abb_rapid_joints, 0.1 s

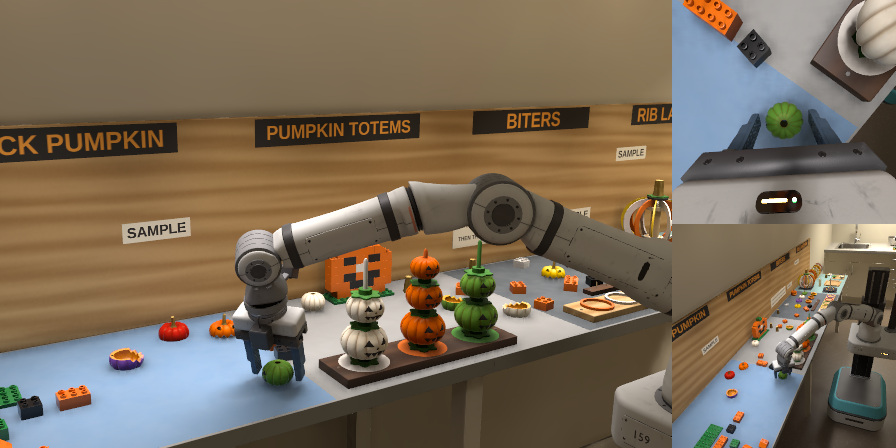R joints 32 61 48 -17 78 114, 625 -430 826, -24 -19 -95, -62 79 0, 69. Torso joints 385. Base. Camera 1152 578 1334, -52 -82 -22, -84 54 1
MoveAbsJ [32.1,60.5,47.8,-17.1,78.4,114.1], vmax, fine, tool0;
g_MoveTo 69.2;
Set_torso [384.6];
Set_base [0.0,0.0,0.0];

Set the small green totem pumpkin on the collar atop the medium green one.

MoveAbsJ [32.1,60.5,48.6,-17.1,77.5,114.3], vmax, fine, tool0;
Set_base [-0.1,0.0,0.0];
